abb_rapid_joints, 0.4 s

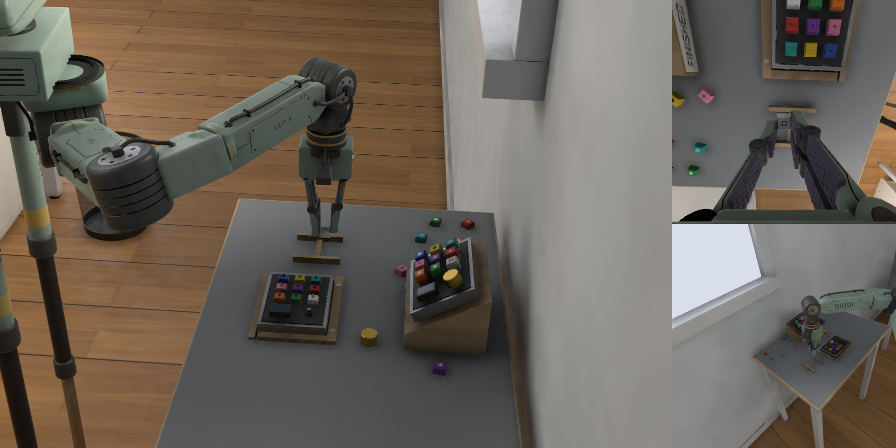R joints 70 101 -78 116 105 -95 -37, 643 -73 880, 0 1 -100, -100 8 0, 17. Torso joints 592. Base. Camera 603 -1417 1694, 4 85 -52, 100 -3 2
MoveAbsJ [70.0,100.6,-78.4,116.4,105.0,-95.0,-37.3], vmax, fine, tool0;
g_MoveTo 16.9;
Set_torso [591.6];
Set_base [0.0,0.0,0.0];

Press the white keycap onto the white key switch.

MoveAbsJ [80.5,98.8,-77.9,113.6,103.3,-97.4,-49.5], vmax, fine, tool0;
g_MoveTo 9.3;
Set_base [-0.1,0.0,0.0];
